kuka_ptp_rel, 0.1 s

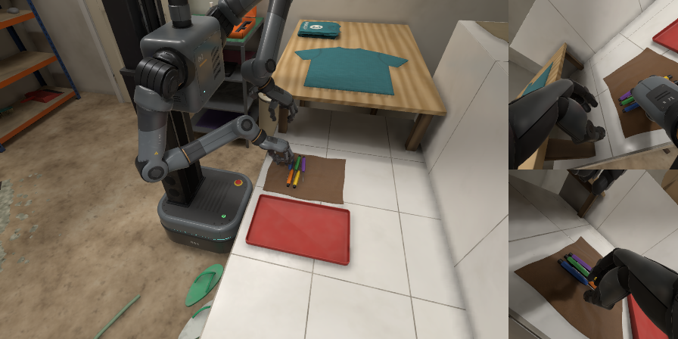R joints -14 22 -50 124 -33 -63 49, 412 -57 47, 23 0 -97, 97 12 23, 19, tips 17 29 124, 25 65 125, 6 64 125, -13 40 67. L joints 126 38 -115 128 -107 68 -54, 384 45 179, -1 10 -100, -98 -20 -1, 42, tips 17 -18 124, 26 -76 125, 6 -76 124, -13 -40 67. Torso joints 466. Base. Camera 539 -857 770, -21 69 -69, 96 27 -2

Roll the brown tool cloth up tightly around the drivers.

R: PTP_REL {A1 -0.46, A2 3.33, A3 2.04, A4 2.82, A5 5.87, A6 -0.29, A7 -3.02}
L: PTP_REL {A1 -2.29, A2 -3.63, A3 -0.65, A4 -1.73, A5 -2.06, A6 0.21, A7 2.79}
L: GRIP(41.8)
SET_torso({t1 -1.1})
